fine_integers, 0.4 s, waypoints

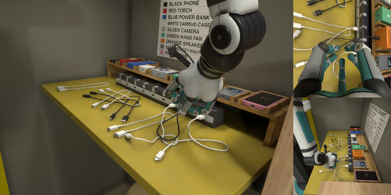R 452 -258 104, 29 57 -77, 74 -64 -20, 33, tips 0 -24 147, 23 -8 147, 15 20 147, -14 19 147, -23 -7 147. Base. Camera 28 -582 300, 62 71 -34, 77 -64 5
45158,-25780,10434,-23999,-9921,-7222,3279,0,-2421,14655,2322,-754,14669,1466,1998,14668,-1436,1947,14655,-2335,-729,14674,0,0,0

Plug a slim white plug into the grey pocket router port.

43257,-25194,10393,-20753,-14503,-5487,3268,0,-2393,14656,2283,-778,14669,1464,2009,14664,-1449,1950,14651,-2348,-725,14671,2,5,2
